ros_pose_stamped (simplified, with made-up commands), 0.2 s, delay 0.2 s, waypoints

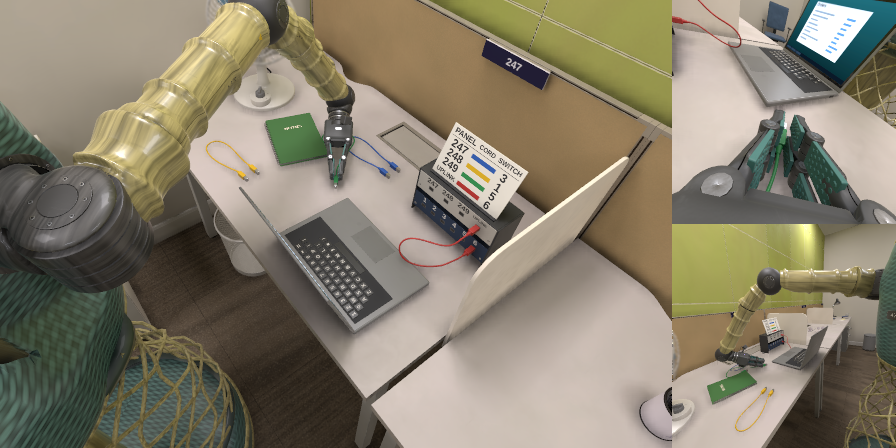R 681 -393 35, -89 -18 -42, -21 98 1, 11. Base. Camera -178 -601 895, 61 15 -78, 25 -97 1
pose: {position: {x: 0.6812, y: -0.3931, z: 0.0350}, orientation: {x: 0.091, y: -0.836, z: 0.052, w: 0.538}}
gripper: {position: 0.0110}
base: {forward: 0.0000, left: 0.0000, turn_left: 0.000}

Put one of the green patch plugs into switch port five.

pose: {position: {x: 0.6456, y: -0.4372, z: 0.1071}, orientation: {x: 0.201, y: -0.771, z: 0.057, w: 0.602}}
gripper: {position: 0.0001}
base: {forward: 0.0002, left: 0.0000, turn_left: 0.000}
